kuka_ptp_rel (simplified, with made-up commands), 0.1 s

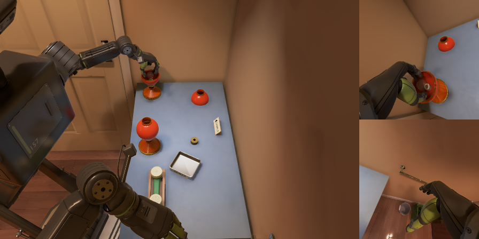R joints 77 41 -58 114 -125 99 -120, 497 -155 389, 0 0 -100, 100 0 0, 96, tips 15 -12 123, 21 106 124, 4 106 125, -13 107 122, -28 104 102. L joints -43 29 62 106 42 -64 14, 154 652 144, -1 0 -100, -62 -78 1, 40, tips 15 -19 124, 24 -75 126, 6 -75 125, -9 -40 60, -21 -39 54. Torso joints 436. Base. Camera 609 -373 1054, -18 63 -75, 96 29 1

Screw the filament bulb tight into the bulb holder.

L: PTP_REL {A1 4.37, A2 -0.60, A3 -1.90, A4 1.07, A5 -9.07, A6 -6.65, A7 10.49}
L: GRIP(41.8)
L: SET_middle({middle_x 0.0, middle_y -1.1, middle_z 0.0})
L: SET_ring({ring_x 0.4, ring_y 0.9, ring_z 0.4})
L: SET_little({little_x -0.3, little_y 0.0, little_z 1.1})
